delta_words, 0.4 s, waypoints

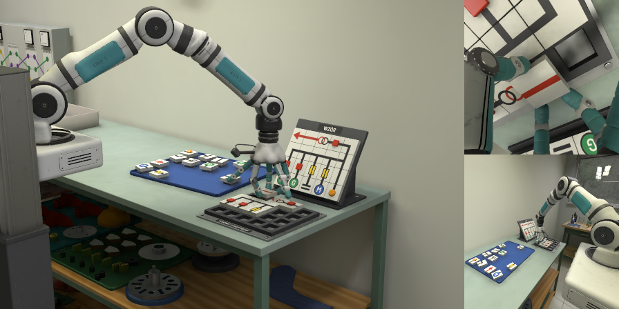R 98 665 1959, -2 100 -7, 70 7 71, 49, tips 0 -33 146, 118 -38 124, 19 27 146, -19 26 146, -112 -36 129. Base. Camera 1574, 0 27 96, 100 1 0

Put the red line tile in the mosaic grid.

R left 1 down 1 away 1 tipnear 1 close 15t500507497i500500500m498496499r503495498l499500500 B500500500
